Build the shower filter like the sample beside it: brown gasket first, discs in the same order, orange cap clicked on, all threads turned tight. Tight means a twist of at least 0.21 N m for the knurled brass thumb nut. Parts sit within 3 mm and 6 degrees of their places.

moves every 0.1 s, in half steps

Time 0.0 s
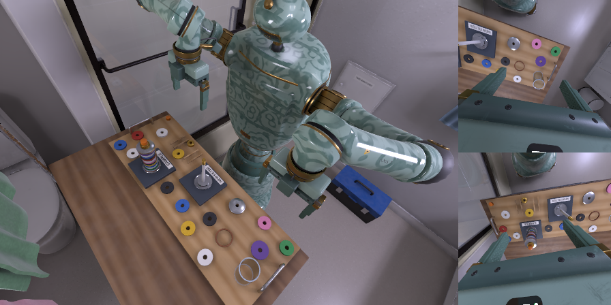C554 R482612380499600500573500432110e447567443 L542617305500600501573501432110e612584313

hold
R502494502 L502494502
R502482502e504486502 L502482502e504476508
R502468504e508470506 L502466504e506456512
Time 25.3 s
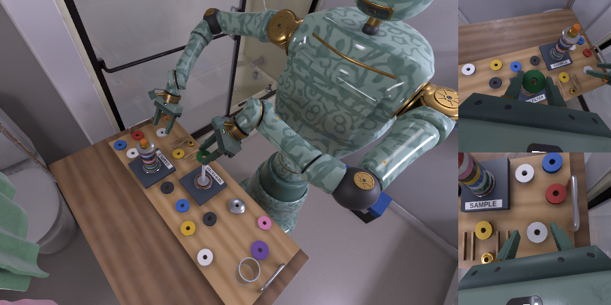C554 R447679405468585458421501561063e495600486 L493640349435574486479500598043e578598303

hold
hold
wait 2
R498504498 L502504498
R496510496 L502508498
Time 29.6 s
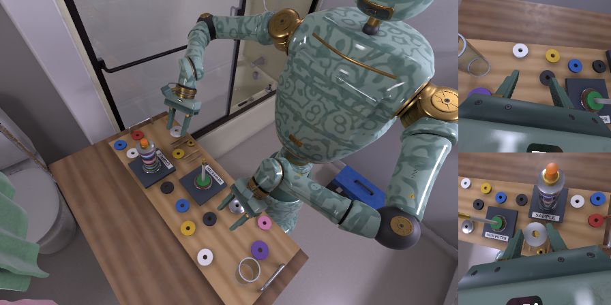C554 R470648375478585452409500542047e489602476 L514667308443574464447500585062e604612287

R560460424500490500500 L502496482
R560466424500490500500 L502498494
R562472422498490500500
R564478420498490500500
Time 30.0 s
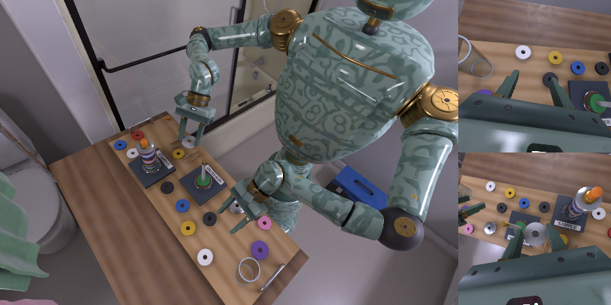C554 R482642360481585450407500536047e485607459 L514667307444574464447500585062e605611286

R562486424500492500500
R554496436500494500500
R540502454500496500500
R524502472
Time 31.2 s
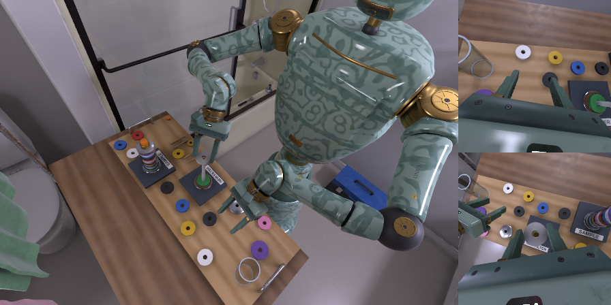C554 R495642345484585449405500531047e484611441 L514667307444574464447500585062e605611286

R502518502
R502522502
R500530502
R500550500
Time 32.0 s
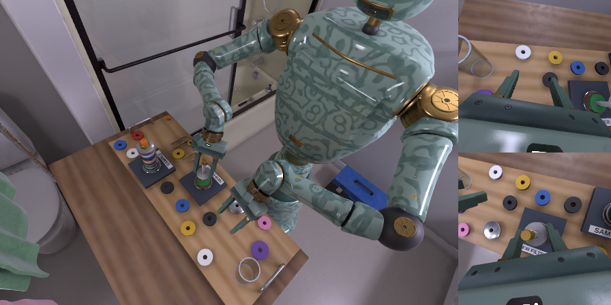C554 R495667345484585450405501531047e489622444 L514667307444574464447500585062e605611286

R500570500
R500548500
R502526502
R502510502
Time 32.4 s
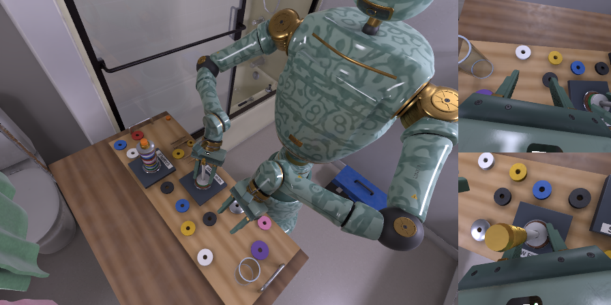C554 R495676345484585449405500531047e492626445 L514667307444574464447500585062e605611286

hold
hold
R500500500500500500500
hold
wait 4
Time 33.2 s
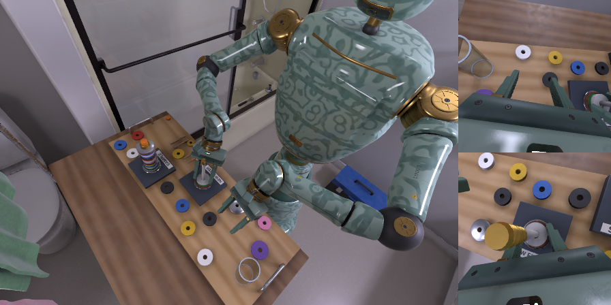C554 R495676345484585449405500531047e492626445 L514667307444574464447500585062e605611286

hold
hold
R500498500500500500515
R502500500
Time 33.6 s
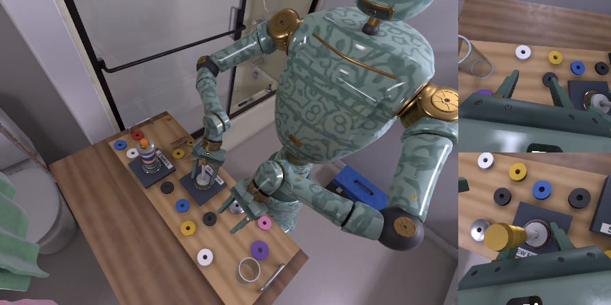C554 R495676345484585449405500531062e492626445 L514667307444574464447500585062e605611286

hold
hold
hold
R500498508 L494500502500502500500
R502496518 L484502506500504500500
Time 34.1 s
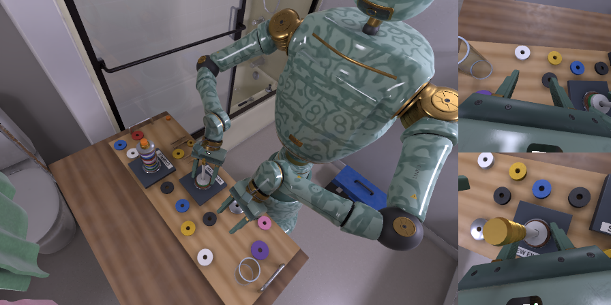C554 R495676346484585449405500531062e492626445 L513667307443574465448500585062e604611287

R500488534498504500500 L466504514500510500500
R492480554498508502500 L446508526500518500500
R474476568496512502500 L430514534500524500500
R454474572492516502500 L422520542500528500500
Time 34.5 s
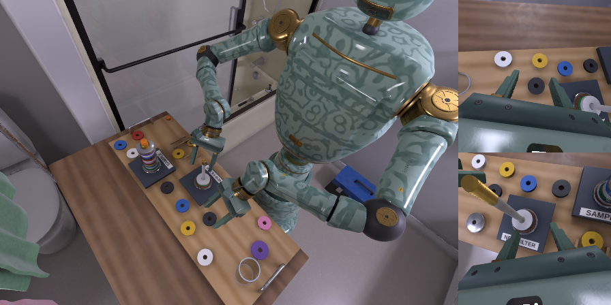C554 R493672356480583448407500536062e491622457 L503669312440575472458500591062e597611291

R436476566490520504500 L418524544500528500500
R422482554490520506500 L416528544500528502500
R412486542492520506500 L420530540500526502500
R404488532492522504500 L432528536500524500500
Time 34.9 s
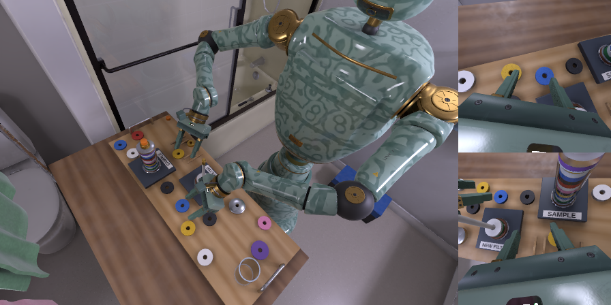C554 R473668369468578447414500552062e492614470 L483676322435574486479501598062e584612302

R408490522492520504500 L448520528500518500500
R416492514494516506500 L466512520500512500500
R438494508496512504500 L484506512502508500500
R460494502496506504500
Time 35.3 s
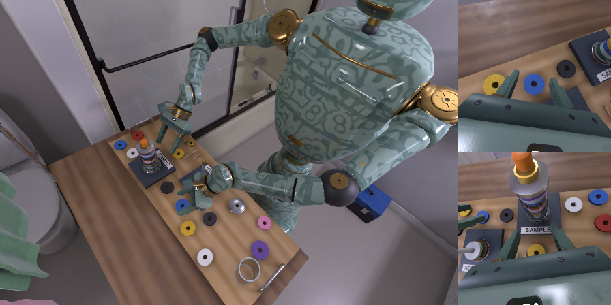C554 R458667372461575447420501560062e491611472 L476679326434575491487500599062e578612310

R480496500498504502500 L500498502500500502500
hold
R500498500
L502500500
hold
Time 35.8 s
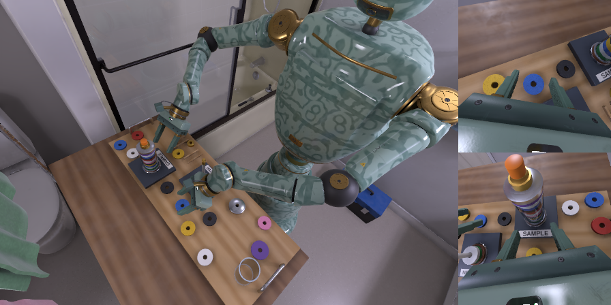C554 R455666372459575447421501562062e491611471 L476679326433574491487500599062e578612310

hold
L500502502
L500508504
L502518504
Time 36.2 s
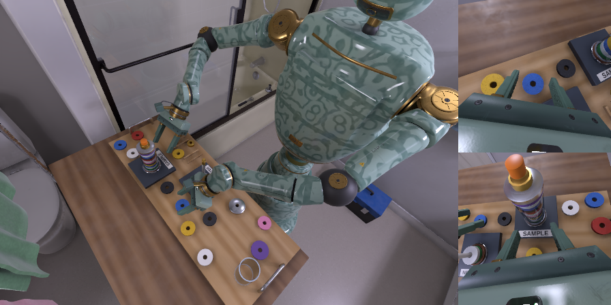C554 R455666372459575447421501562062e491611471 L476680326433574491487500599062e578613311

L502524502
L500520500
L500512500
L502506502
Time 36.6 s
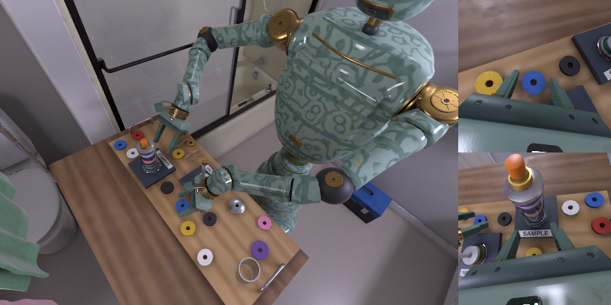C554 R455666372459575447421501562062e491612471 L476684326433574491487500599062e578615313

hold
hold
hold
L500500500500500500476
hold
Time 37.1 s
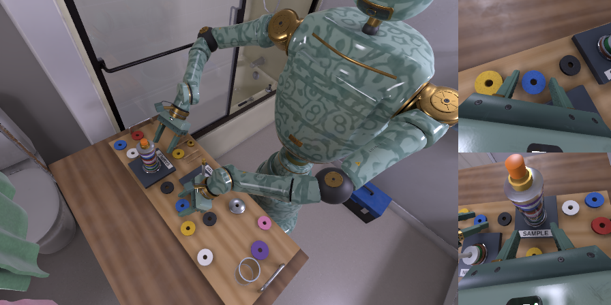C554 R455666372459575447421501562062e491611471 L476684326433574491487500599047e578615313

hold
hold
L502492498
L502478496
L504456494
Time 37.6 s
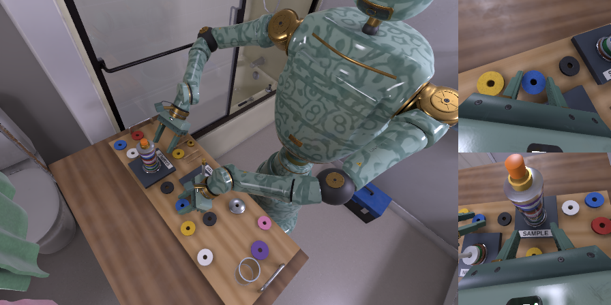C554 R455666372459575447421501562062e491612471 L476683326433574491487500599046e578614312

L508430492
L510408496
L512396504500498500500
L516394516e502442468
